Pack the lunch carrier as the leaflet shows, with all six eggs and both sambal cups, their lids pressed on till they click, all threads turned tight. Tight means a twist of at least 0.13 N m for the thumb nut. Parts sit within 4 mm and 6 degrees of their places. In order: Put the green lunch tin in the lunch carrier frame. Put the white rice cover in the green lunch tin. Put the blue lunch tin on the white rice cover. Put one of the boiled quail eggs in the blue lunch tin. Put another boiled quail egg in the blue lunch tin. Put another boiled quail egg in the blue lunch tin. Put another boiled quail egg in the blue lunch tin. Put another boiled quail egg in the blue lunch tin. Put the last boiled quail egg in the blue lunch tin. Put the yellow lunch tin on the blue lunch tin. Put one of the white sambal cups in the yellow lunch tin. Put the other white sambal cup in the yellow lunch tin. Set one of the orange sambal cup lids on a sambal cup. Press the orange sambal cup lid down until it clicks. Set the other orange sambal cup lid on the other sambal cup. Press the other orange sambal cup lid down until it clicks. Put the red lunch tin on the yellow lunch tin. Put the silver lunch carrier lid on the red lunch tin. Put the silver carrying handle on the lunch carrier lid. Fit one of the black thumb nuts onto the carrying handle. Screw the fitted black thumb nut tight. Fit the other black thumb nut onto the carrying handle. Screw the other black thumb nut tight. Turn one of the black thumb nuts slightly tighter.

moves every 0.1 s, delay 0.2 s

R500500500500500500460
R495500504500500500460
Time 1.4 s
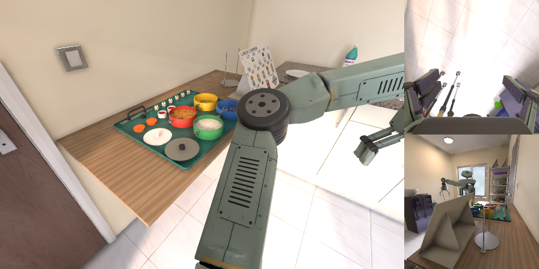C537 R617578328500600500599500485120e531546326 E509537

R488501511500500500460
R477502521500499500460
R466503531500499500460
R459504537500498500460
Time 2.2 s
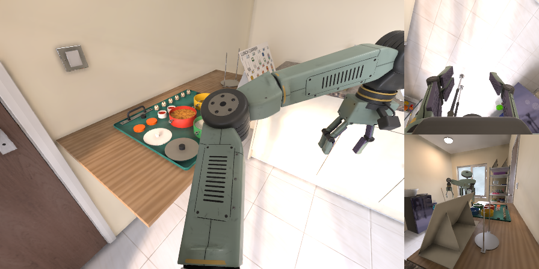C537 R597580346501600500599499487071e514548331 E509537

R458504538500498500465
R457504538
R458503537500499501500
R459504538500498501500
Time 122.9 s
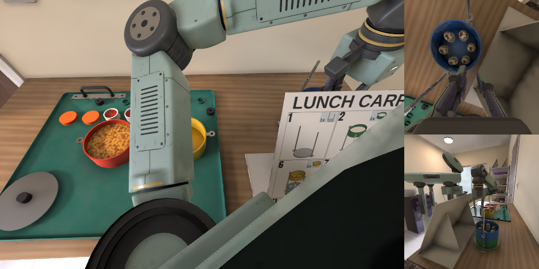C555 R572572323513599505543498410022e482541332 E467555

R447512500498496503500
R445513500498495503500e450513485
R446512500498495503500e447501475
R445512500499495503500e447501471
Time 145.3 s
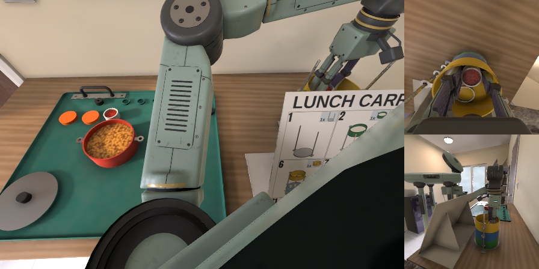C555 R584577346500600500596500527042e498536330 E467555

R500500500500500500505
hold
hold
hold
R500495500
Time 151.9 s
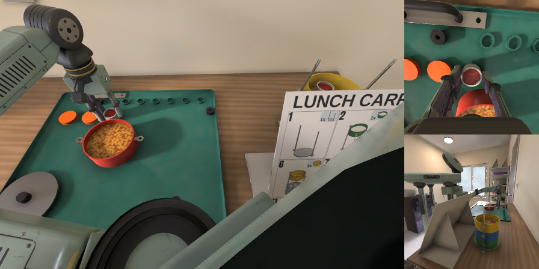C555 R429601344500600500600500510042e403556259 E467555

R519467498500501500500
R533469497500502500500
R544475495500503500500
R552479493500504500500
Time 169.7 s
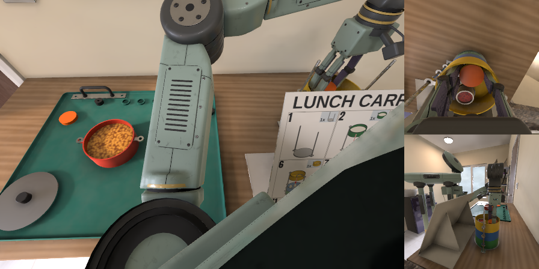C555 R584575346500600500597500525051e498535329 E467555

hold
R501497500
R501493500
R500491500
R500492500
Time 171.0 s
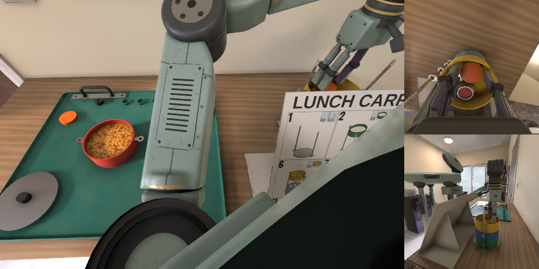C555 R584571346500600500597500525047e499533328 E467555

hold
hold
hold
R500502500
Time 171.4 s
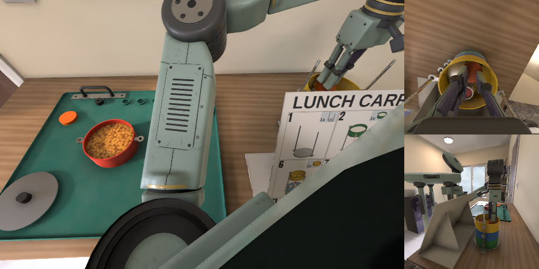C555 R584571346500600500597500525017e499533328 E467555

R500505500
R500509501
R500510501
R500510500
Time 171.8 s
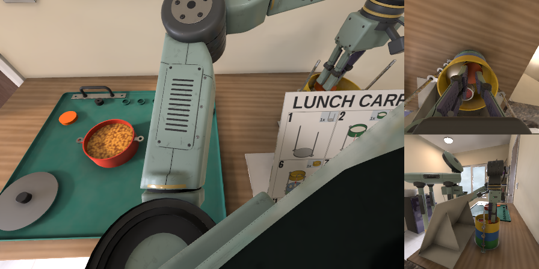C555 R584573346500600500597500525016e499534328 E467555

R500511500
hold
hold
R500500501
R499489501
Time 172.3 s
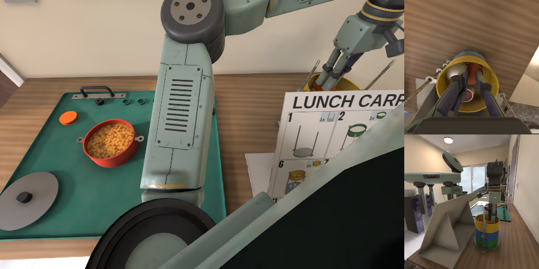C555 R585573346500600501597499525016e499534329 E467555

R498476502
R495470504
R486480514
R475492523500499500540
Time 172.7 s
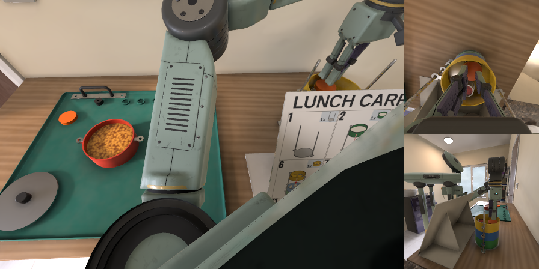C555 R584568346500600500597500526016e499532327 E467555

R468500526500499500540
R467502520500499500540
R460504510500499500540e463498498
R452506501500498500535e452498495
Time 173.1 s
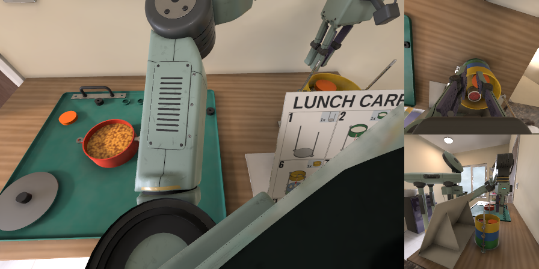C555 R573563355500600500596500526023e494531327 E467555

R445508496
R445508495
R444509496499499501500
R445508496499498501500
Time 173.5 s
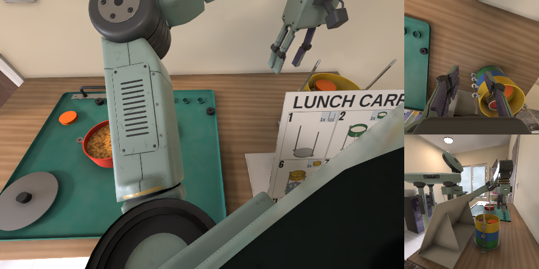C555 R553566356501600501596499528058e475532326 E467555

R445508495
R444508495500498501500
R444509496
R445509496499499500500
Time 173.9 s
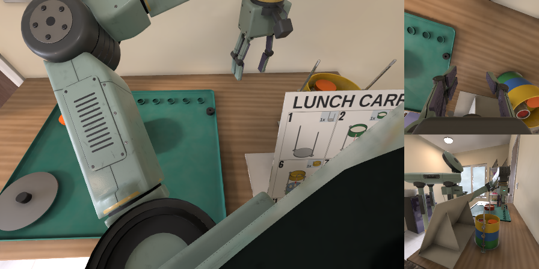C555 R532569354500600501595500530062e453535320 E467555

R446508496499499500500
R444508496499498501500
R445508496e466510469
R445508496500498500500e468499460
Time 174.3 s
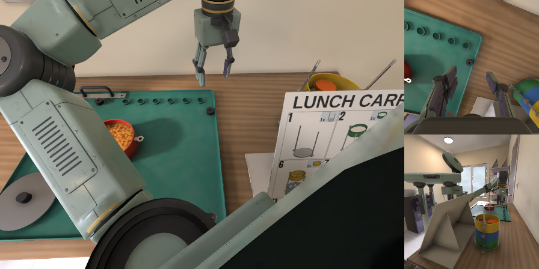C555 R506573352501600501595499532062e434541309 E467555

R445508495e471500460
R444508495500499501500e474505463
R444509496499499501500e479500461
R444509496499498501500e482500462
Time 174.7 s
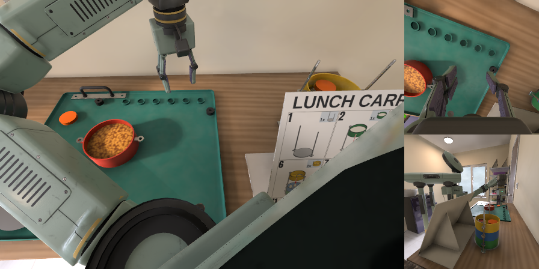C555 R482577350501600501594499534062e420543294 E467555

R445508495e483507466
R445508496500498500500e486504466
R445508496e490498466
R445507496500499501500e491502470
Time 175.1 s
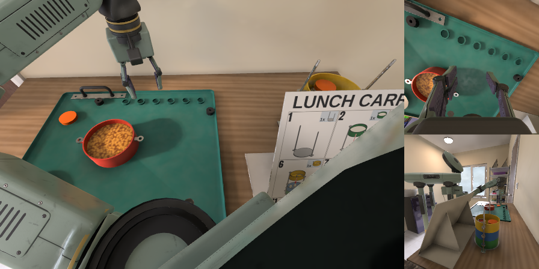C555 R459580348500600500593500536062e411545278 E467555

R445508496500499501500e492507476
R445509496500498501500
R444509496
R446508496500498500500e498497481
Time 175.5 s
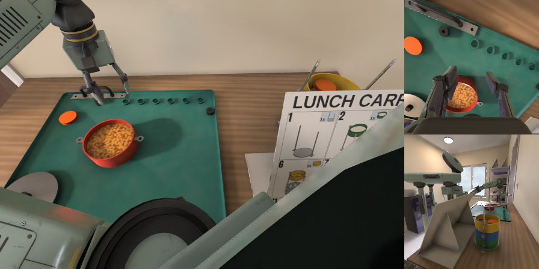C555 R438583347501600500593500538062e407547266 E467555

R446508496e500494483
R446507495500499501500e499500488
R448508496500499501500
R454507497500498501500
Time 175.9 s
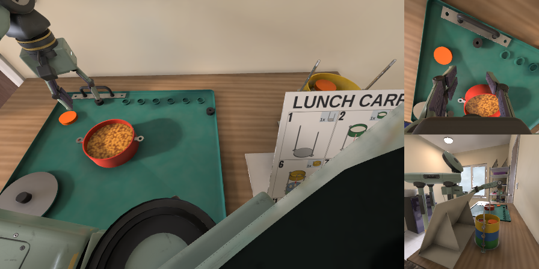C555 R412587345501600500592499540062e406547258 E467555

R467505498
R480503499
R491501500
hold
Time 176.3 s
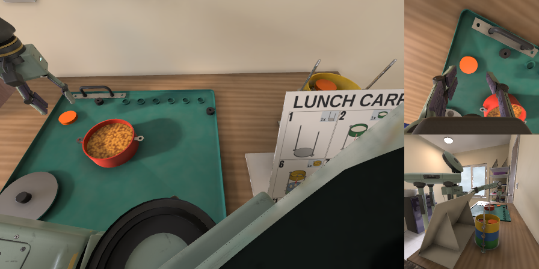C555 R396589344501600500591499542062e405550257 E467555

hold
hold
hold
hold
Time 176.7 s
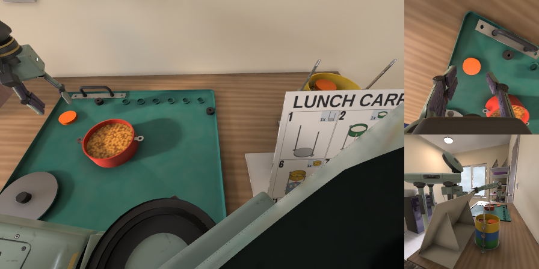C555 R393590343500600500591500542062e405550257 E467555

hold
R500510500
R500520500
R500528500
R500529500501500500500
R500523500
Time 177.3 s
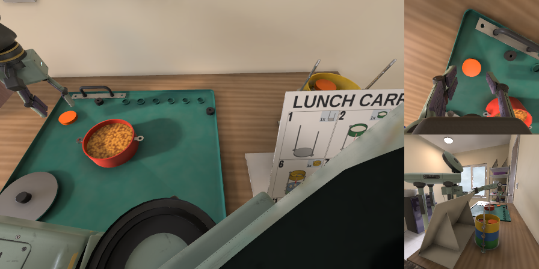C555 R393592344500600500591500542062e404552256 E467555

R500515500
hold
R500502500
hold
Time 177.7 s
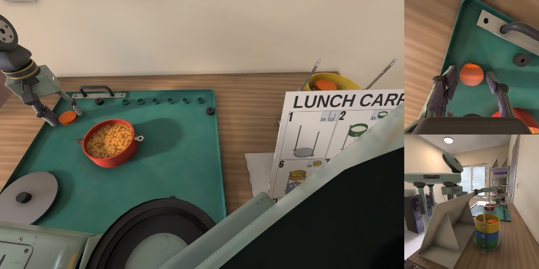C555 R393603344500600500591500542062e403557255 E467555

R500500500500500500486
R500500500
hold
hold
hold
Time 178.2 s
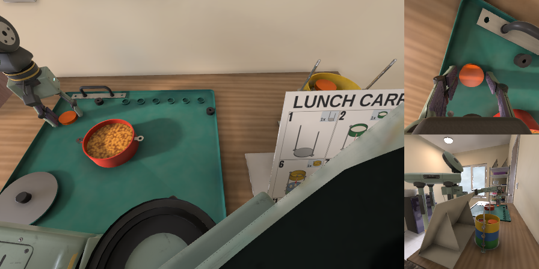C555 R393604344500600500591500542061e403557255 E467555

hold
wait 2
R500490500
R502478500
R511469500500501500500
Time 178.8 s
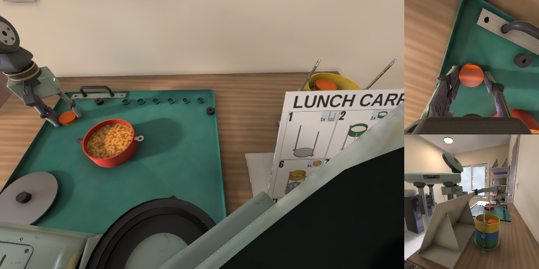C555 R393604344500600500591500542051e403557255 E467555

R523466499500502500500
R538469498500504500500
R547474497500505500500
R554480496499505500500
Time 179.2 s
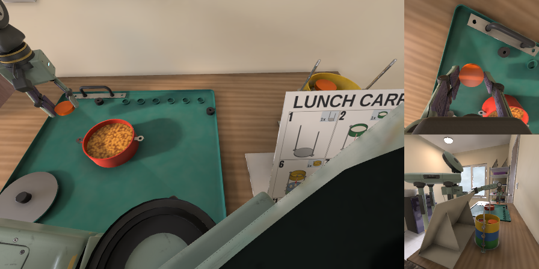C555 R400591343500600501592500540051e404551255 E467555

R556486494499505499500
R558489494500506499500
R558490493500506499500
R558490493500506499500e506486509
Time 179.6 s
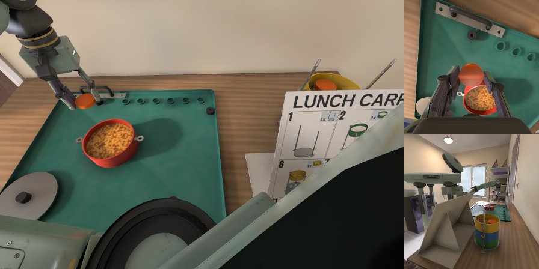C555 R422583341499600500594501533051e406546255 E467555

R557491494499506499500
R557491494499505499500
R557491494500505499500
R556491493500506499500
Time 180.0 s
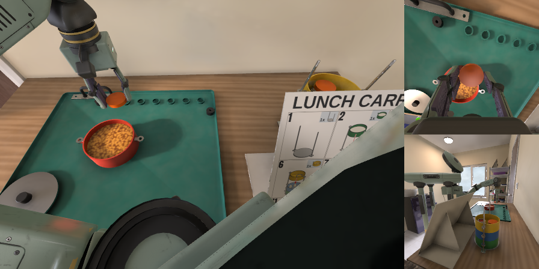C555 R447579338499600500597501524051e408541258 E467555

R557490493500506499500
R559490493500506499500e511495533
R556491494500505499500e514495536
R557491494499505499500e516497541
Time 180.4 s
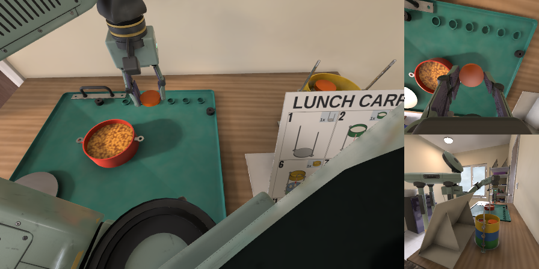C555 R468575336499600500598501517051e413535267 E467555

R556490494499505500500e519497542
R558490493500506499500e525494541
R556491494500506499500e528496542
R556490494500505499500e532496543
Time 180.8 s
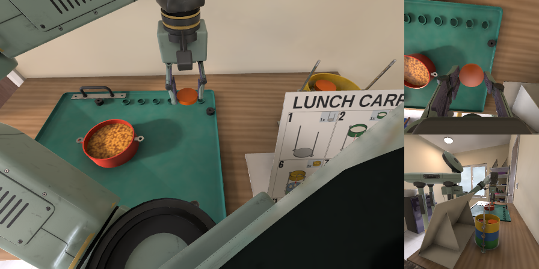C555 R495571333499600500600501509051e420533284 E467555

R557490494500505499500e537500546
R556491494500506500500e541497541
R557491493500506499500e546501542
R558490493500506499500e549497535
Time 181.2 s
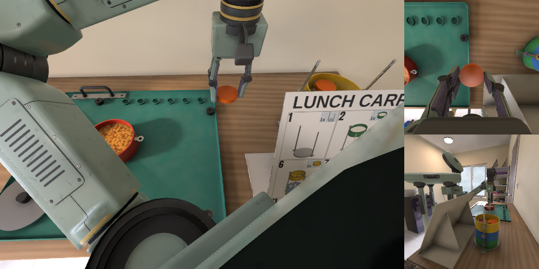C555 R518567330499600500600501501051e434531302 E467555

R556491494500505499500e551499531
R556491494500505500500e554499527
R556491493500506499500e554496520
R556490493501506499500e556498517
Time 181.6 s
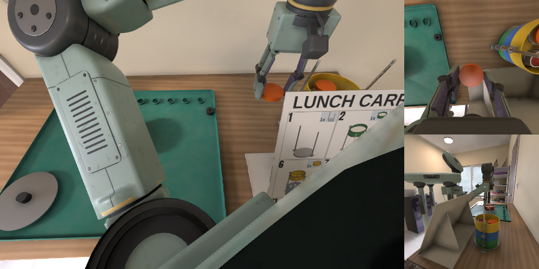C555 R543563327499600500600501493051e455529317 E467555

R555491495501505499500e557504516
R554497501500505499500
R547505508500505499500
R540513517500505499500
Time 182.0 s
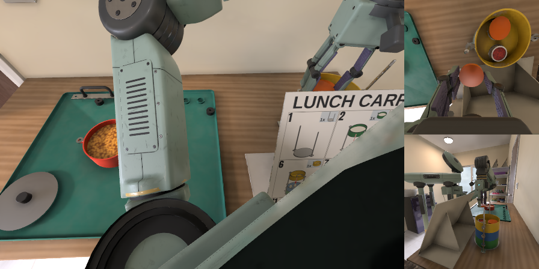C555 R564559325500600500599500485051e479529325 E467555

R532518523501504499500
R522516521501503499500
R514511515
R506505508
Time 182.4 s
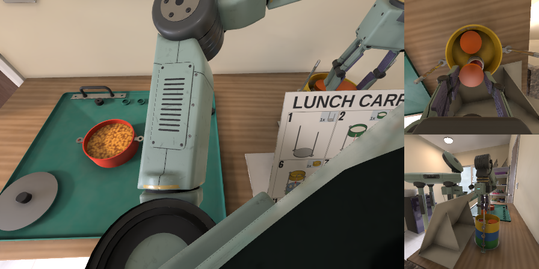C555 R583564331500600500598500478051e496532328 E467555

hold
R500500501500501500500
hold
hold
